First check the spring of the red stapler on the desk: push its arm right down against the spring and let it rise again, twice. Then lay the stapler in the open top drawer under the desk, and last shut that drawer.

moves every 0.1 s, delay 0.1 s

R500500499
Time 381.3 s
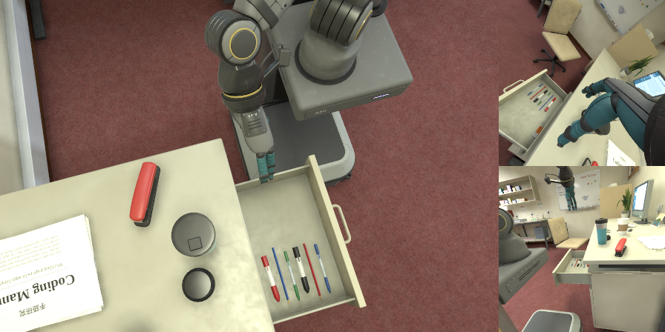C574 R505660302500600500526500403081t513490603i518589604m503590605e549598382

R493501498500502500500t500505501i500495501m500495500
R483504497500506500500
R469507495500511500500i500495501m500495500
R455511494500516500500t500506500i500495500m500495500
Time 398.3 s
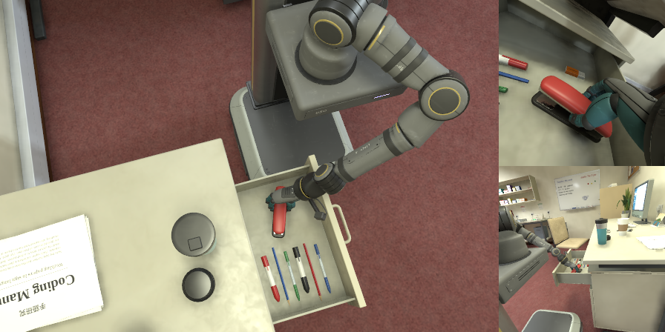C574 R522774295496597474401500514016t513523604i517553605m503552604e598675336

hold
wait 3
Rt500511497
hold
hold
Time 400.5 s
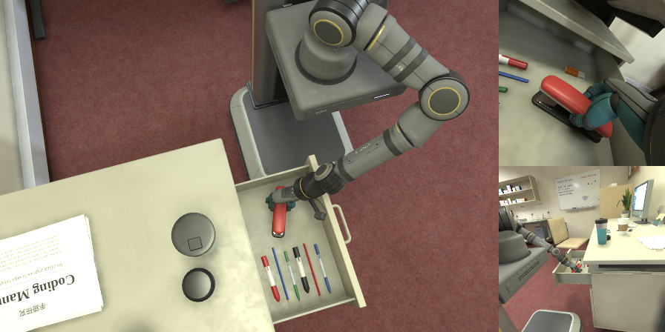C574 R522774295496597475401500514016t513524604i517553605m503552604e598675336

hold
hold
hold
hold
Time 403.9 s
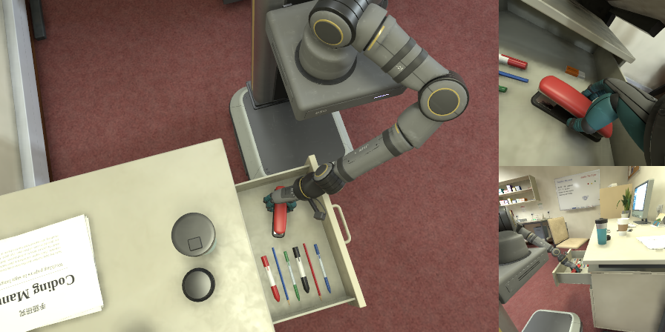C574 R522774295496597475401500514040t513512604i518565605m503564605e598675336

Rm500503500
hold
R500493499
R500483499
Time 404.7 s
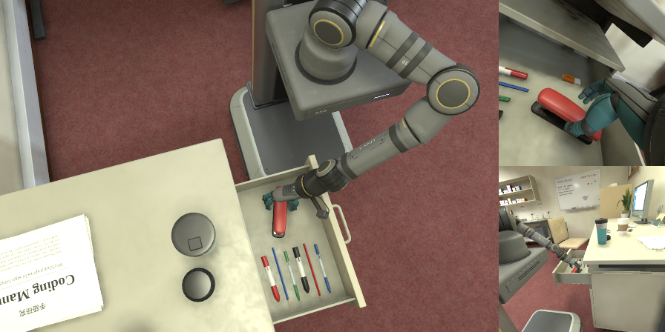C574 R522766295497597474401500514050t513508604i518571605m503571605e599667336

R525445507504496510500t500505500i500495500m500495500
R538459509505493516500t500504500i500495500m500495500
R547476511506491520500t500504500i500495500m500495500
R552487512506490523500t500504500i500496500m500495500
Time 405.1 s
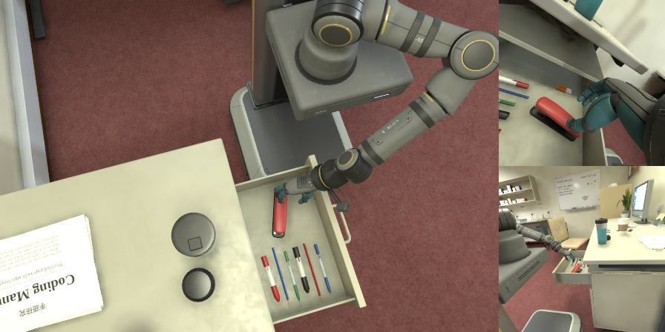C574 R530747297488597478401490508036t513515604i518563605m503564605e608663351

R553495513506490523500i500496500m500495500
R553498513506490524500t500503500i500496500m500495500e494541567
R553500513506490523500t500503500i500496500m500495500e490534554
R553501513506490523500t500504500i500496500m500495500e488530542
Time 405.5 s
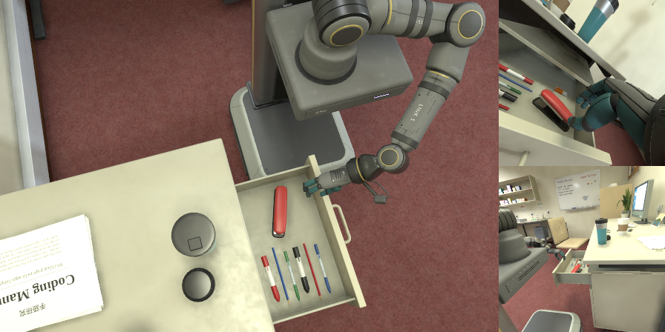C574 R544745301470594482405469497028t513518604i518558605m503558605e611675377

R551509512507490523500i500496500m500495500e490522525
R546520511507490522500t500504500i500496500m500495500e492520509
R531535507505492518500t500504500i500496500m500495500e496516491
R513548502503495511500t500504500i500496500m500495500e498515475
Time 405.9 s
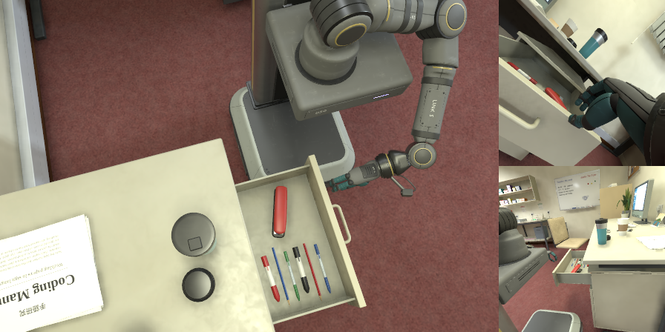C574 R561748305447583484418445483017t513523604i518553605m503552605e608684387

R499550499502497505500t500504500i500496500m500495500e499513470
R493543498t500504500i500496500m500495500e499510470
R493529498t500504500i500496500m500494500e499506479
R496516499t500504500i500496500e500502488
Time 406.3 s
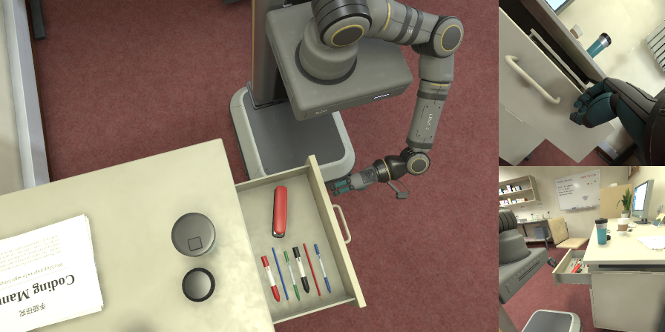C574 R562761305441579484424439479008t513527604i518549605m503546606e607688380

Rt500504500i500495500
Rt500504500i500495500
Rt500504500
Rt500504500
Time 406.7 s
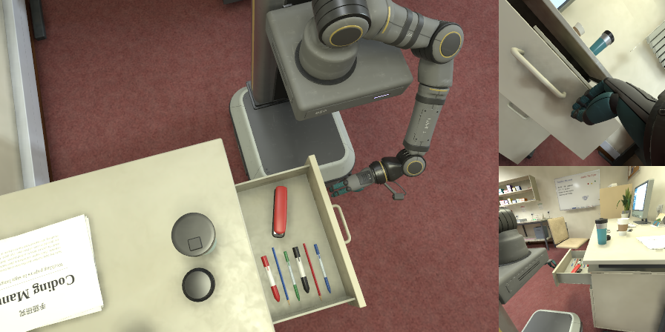C574 R561765305442580484423439479000t513532604i518543606m503542605e607689377

Rt500505500
Rt500506498i499495498m500498499
Rt502518492i498487494m501494496
R499499499t502518492i498486494
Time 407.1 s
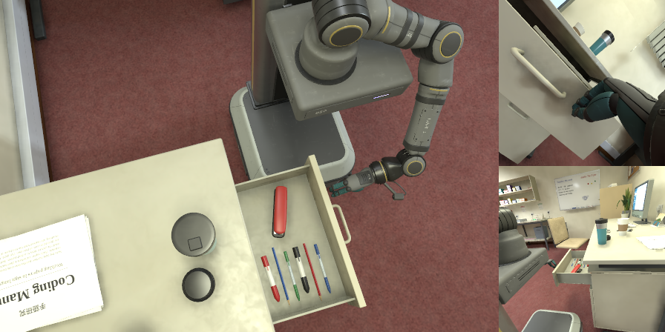C574 R561765305442580484423440479000t513535604i518542605m503541605e607689377

Rt501509497i498493498m500498499
Rt501500500i497500500m500501501
R499500499
Rt501500500i499500500
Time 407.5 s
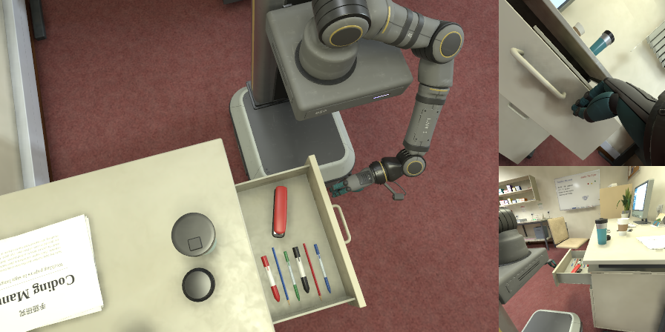C574 R561765305442580484423440479000t512536604i518541605m504541605e607689377

Rt501502499
hold
Ri500498499e501497497
Rt500502499e504490489
Re507480478
Re508474470
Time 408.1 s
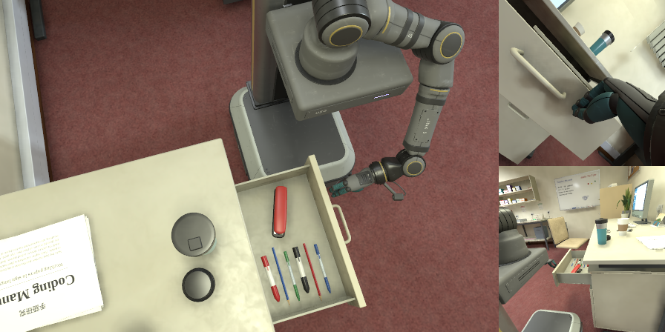C574 R561765305442580484423440479000t512535604i518541605m504541605e608688376

R500500499500500500500t501502499i501501500e506472465
Re503474465
R495500498e500481471
R489500496t500502499
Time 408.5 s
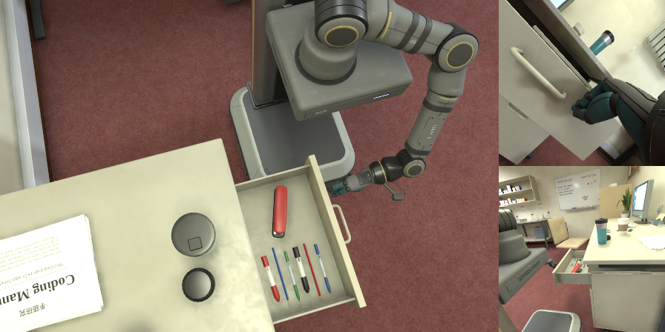C574 R561765305441579484423439479000t511534604i519540605m504541605e610680366

R481500494
R474499492
R465499490
R454499487t500502499
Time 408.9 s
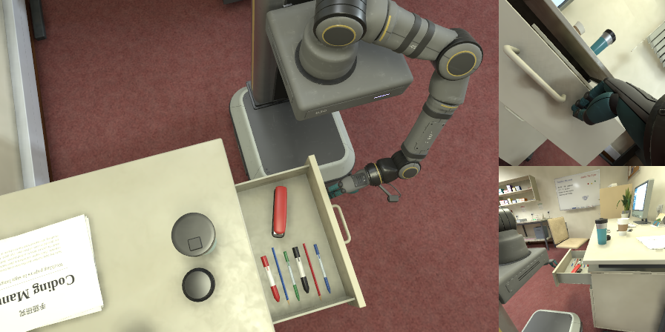C574 R557765304441580484423439479000t511534603i519540605m504539604e609678361

R447499485
R444500484
R442499484
R442499484
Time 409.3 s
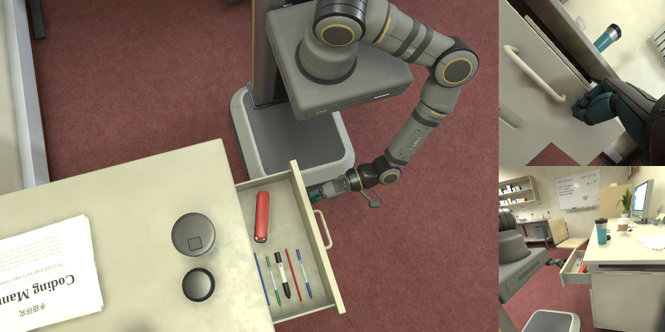C574 R542765300441579484423439479000t511534603i519539605m504539604e607680357

R442499484
R442499484m499502501e485516477
R442500484e482516474
R442500484
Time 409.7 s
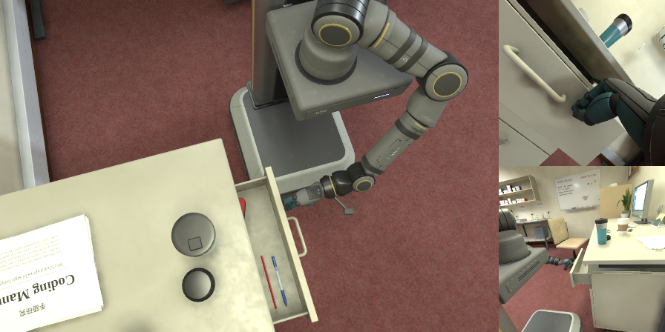C574 R524765295441579484423439479000t511533603i519539605m504539604e604686351

R445500485
R450500486i500502501
R460500489
R470500492
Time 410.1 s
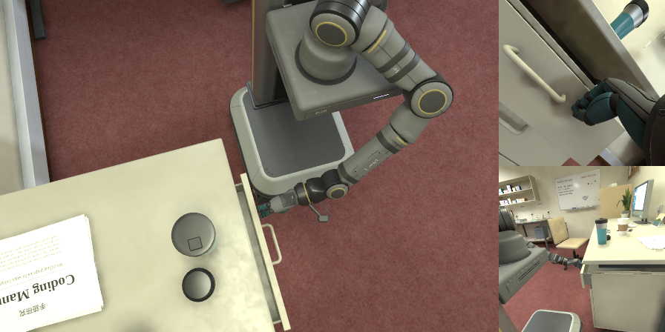C574 R507765290441579485423439479000t511534603i519540605m503539604e597691344

R478499494
R482499495t500501499
R484500495
R485500496i500499499
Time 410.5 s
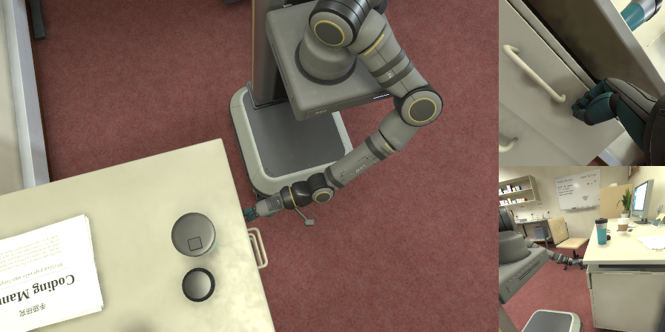C574 R499765288441579484423439479000t512534603i519542605m503539604e593694341

R489500497
hold
R493501498
hold
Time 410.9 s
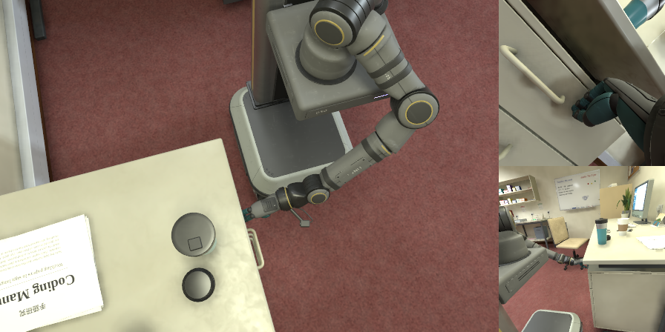C574 R497765287441579484424439479000t512532603i519539604m504536603e592695340

Rt500503499
hold
R495501499m499506502
R502501501t500503499
R511499503
R525493507t500493502i501510503m498515505
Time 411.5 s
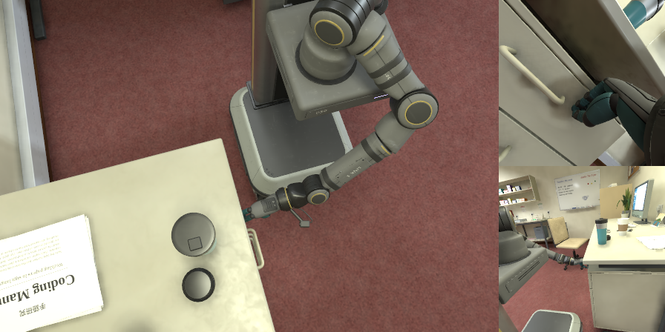C574 R497765287440579484424438480000t512532603i518539604m503536603e592695340

R540486511t500472503i502531504m498533506
R549480514t501460501i500547500m499541502
R550477514t501464497i500536498m501537497
R543479513i498525495m502522496
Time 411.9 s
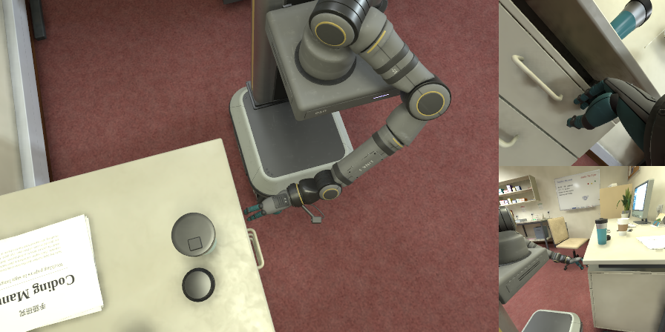C574 R506761290441579484423439479044t512509606i520565609m501567610e598689344

R533483509i499510497m502511497
R521490506t500497499m501504499
hold
hold
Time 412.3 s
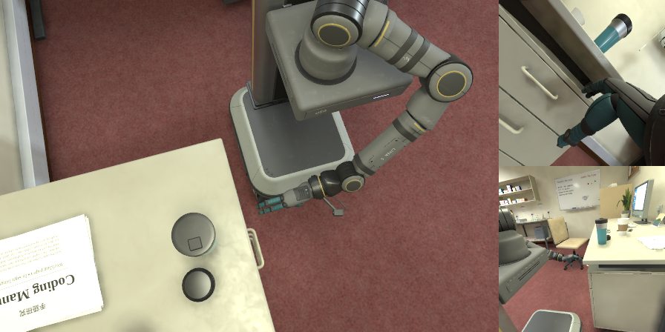C574 R518756293441579484423439479081t513489602i519589604m503590606e605681350

hold
Rt500501501i499500500
hold
hold
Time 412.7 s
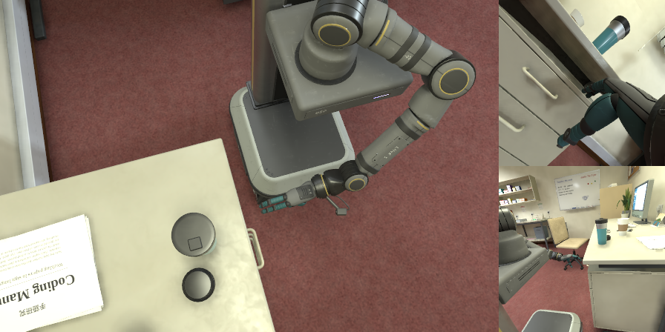C574 R519755293441579484423439479081t512489603i518589604m503590606e605680351

hold
hold
hold
hold
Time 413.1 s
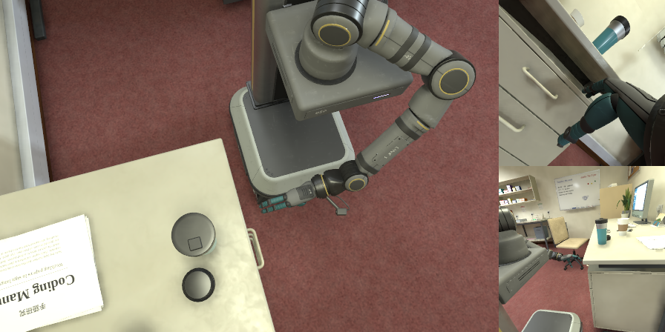C574 R519755293441579484423439479081t512490603i518589604m503590606e605680351

hold
hold
hold
hold
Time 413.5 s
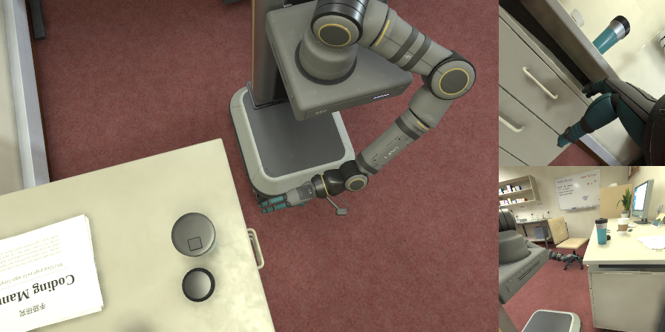C574 R519755293441579484423439479081t512490603i518589604m503590606e605680351

done
